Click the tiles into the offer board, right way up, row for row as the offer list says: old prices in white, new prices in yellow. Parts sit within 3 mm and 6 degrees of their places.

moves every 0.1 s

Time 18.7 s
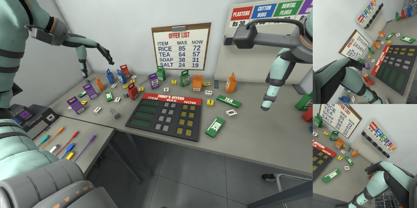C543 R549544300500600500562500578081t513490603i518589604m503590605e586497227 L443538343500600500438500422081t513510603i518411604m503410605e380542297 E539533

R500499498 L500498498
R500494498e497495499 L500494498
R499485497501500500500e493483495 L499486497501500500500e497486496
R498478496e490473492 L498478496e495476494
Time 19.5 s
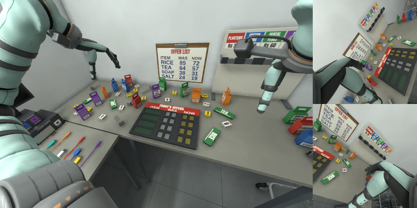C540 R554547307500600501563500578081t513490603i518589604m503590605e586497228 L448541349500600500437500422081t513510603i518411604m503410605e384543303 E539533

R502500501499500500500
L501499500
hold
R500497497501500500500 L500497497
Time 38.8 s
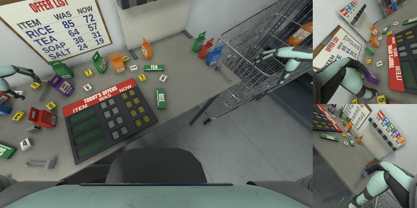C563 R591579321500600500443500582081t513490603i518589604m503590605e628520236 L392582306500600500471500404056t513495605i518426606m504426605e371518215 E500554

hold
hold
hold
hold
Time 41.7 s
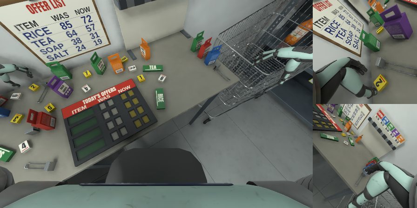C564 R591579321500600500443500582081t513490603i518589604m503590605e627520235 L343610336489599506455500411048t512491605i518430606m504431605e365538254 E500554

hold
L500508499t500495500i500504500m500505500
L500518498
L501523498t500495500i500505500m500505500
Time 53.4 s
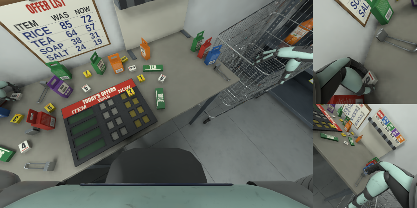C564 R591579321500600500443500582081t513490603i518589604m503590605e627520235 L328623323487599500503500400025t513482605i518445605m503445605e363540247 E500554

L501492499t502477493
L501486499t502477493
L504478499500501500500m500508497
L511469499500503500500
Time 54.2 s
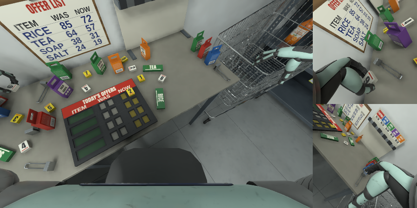C564 R591579321500600500443500582081t513490603i518589604m503590605e627520235 L349601322488599503480500402024t513482604i517445605m503445605e366524238 E500554

L566466494499521497500
L566467494499522497500
L566475494499522497500
L567484494499522497500
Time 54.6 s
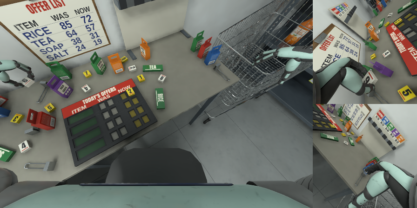C564 R591579321500600500443500582081t513490603i518589604m503590605e627520235 L378589319492600505449500414024t513482604i517445605m503445605e368516232 E500554

L566492494499522497500
L566497494498522498500
L567499495498522498500
L566499495498521497500
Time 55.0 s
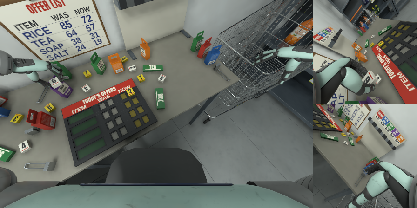C564 R591579321500600500443500582081t513490603i518589604m503590605e627520235 L404588318494600505427499432024t513482604i517445605m503445605e367519236 E500554

L566499494499521497500
L567499494499522498500
L567502494498522498500e501535547
L567507495498521498500e507535554
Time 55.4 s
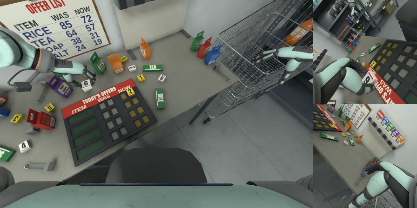C564 R591579321500600500443500582081t513490603i518589604m503590605e627520235 L437589315498600503407499463024t513482604i517445605m503445605e366532252 E500554

L566516495499521499500e515538557
L564524494499521499500e525540558
L558526494498519499500
L548525495499516499500
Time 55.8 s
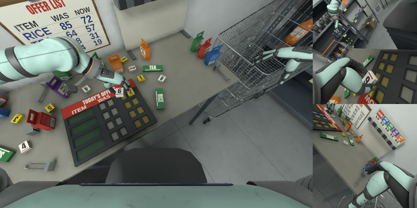C564 R591579321500600500443500582081t513490603i518589604m503590605e627520235 L464600313499600500400499492024t513482604i517445605m503445605e375549277 E500554

L531518496500510499500
L515509497500505499500
L505503498
hold
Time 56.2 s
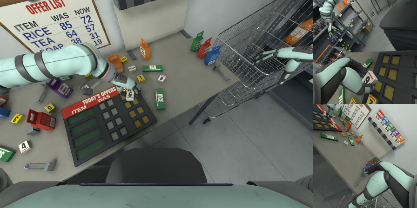C564 R591579321500600500443500582081t513490603i518589604m503590605e627520235 L470604313500600500400500500024t513482604i517445605m503445605e381555284 E500554

L499499499
hold
hold
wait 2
L498499498
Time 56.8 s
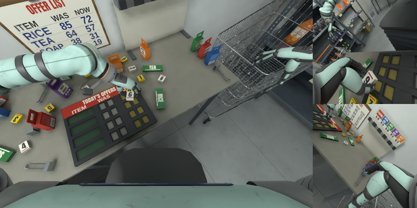C564 R591579321500600500443500582081t513490603i518589604m503590605e627520235 L470604313500600500400500499024t513482604i517445605m503445605e381555284 E500554

hold
hold
hold
B500499503
B501497513
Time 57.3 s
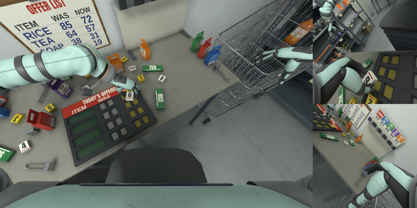C564 R591579321500600500443500582081t513490603i518589604m503590605e627520235 L470604313500600500400500499024t513482604i517445605m503445605e381555283 E500554

B503493528
B505489542
B506486553
B507484561
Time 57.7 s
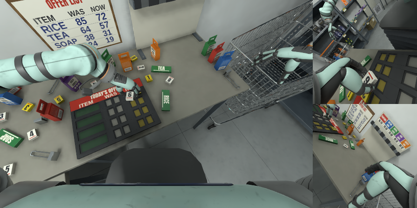C563 R591579321500600500443500582081t513490603i518589604m503590605e628521239 L470604313500600500400500499024t513482604i517445605m503445605e381555282 E500554

B508483567
B508482571
B508482571
B508483568
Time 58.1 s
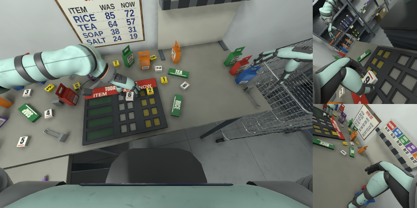C564 R591579321500600500443500582081t513490603i518589604m503590605e627520235 L470604313500600500400500499024t513482604i517445605m503445605e381555284 E500554

B507485561
B506487552
B505489541
B503493528
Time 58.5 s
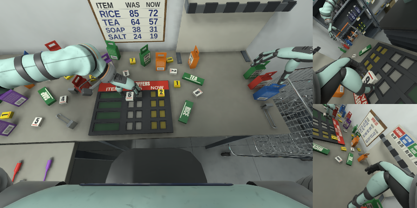C564 R591579321500600500443500582081t513490603i518589604m503590605e627520234 L470604313500600500400500499024t513482604i517445605m503445605e381555283 E500554

L499498499 B501497513
hold
hold
L499499499
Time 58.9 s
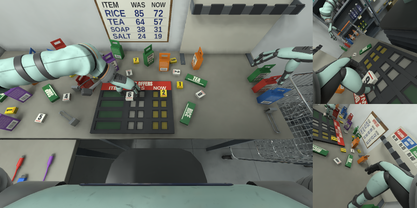C564 R591579321500600500443500582081t513490603i518589604m503590605e627520235 L470604313500600500400500499024t513482604i517445605m503445605e381555284 E500554

hold
hold
hold
hold
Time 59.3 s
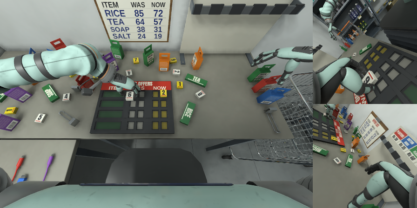C564 R591579321500600500443500582081t513490603i518589604m503590605e627520235 L470604313500600500400500499024t513482604i517445605m503445605e381555283 E500554

R495498500500498500500t500501500i500499500m500499500 L499501499
R489498502500496500500t500506501i500494501m500493500 L499505499502500500500
R475499507500490500500t500511501i500489501m500488500 L499517498505500500500
R459501511500484500500t500515501i500486501m500488500 L499526498508500500500
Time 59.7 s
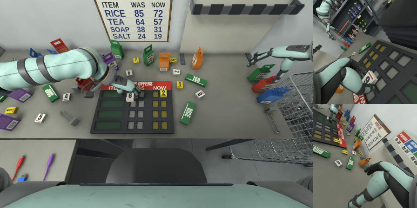C563 R585579323500600500437500577075t513495604i518582605m503583605e627521240 L470608313500600504400500499024t513482604i517445605m503445605e381558283 E500554

R447509515500480500500t500513500i500488500m500488500 L498524498508500500500
R441517517501477500500t500506500i500497500m500498500 L498516498506500500500
R439526518501475500500t501525497i500485499m500490499 L499507498504500500500
R438533517500475500500t500503500i500497500m500496500e479525565
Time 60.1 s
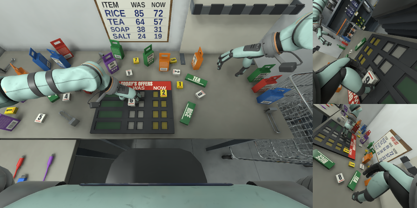C564 R561587330501600500414501551049t513511605i518570606m503573605e624529263 L470616313500599513400500499024t513482604i517445605m503445605e380563280 E500554

R438535517500476501500t501516498i500489499m500493499e471527563
R438535517501476501500t500491500i500504500m500500501
R444534515501478500500i500504500m500501500
R454531512501482500500
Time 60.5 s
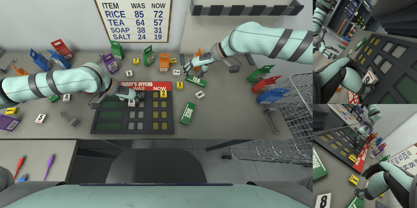C563 R534604338501600499401501517042t513514604i518567605m503569605e609543288 L470617313500599513400500499024t513482604i517445605m503445605e380563280 E500554

R470521507501488501500
R486512503501494501500
R496504500
R500500499
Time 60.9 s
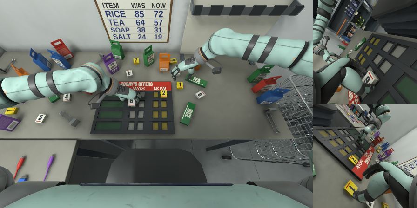C563 R526611340500600500400500505048t513509604i518569605m503570605e602549295 L470617313500599513400500499024t513482604i517445605m503445605e380563280 E500554

hold
hold
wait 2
R500498499
L501498499
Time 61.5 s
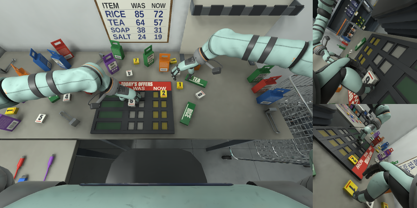C563 R526611340500600500400500506048t513509604i518569605m503570605e602549295 L470617313500599513400500499024t513482604i517445605m503445605e380563280 E500554

hold
hold
hold
R500508499t500506500i500495500m500495500 L502501499500501500500
R501518499500499499500 L503503498501502500500
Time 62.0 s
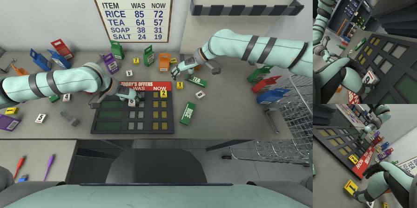C563 R526612341500600500400500506046t513510604i518568605m503569605e602550295 L470617313500599513400500500024t513482604i517445605m503445605e381564280 E500554

R501523499t500506500i500495500m500495500 L502505499501502500500
R500522499t500504500i500495500m500495500 L500505499
R500516499t500504500i500495500m500495500e497508502 L500504499
R500509499i500495500m500495500 L500502499
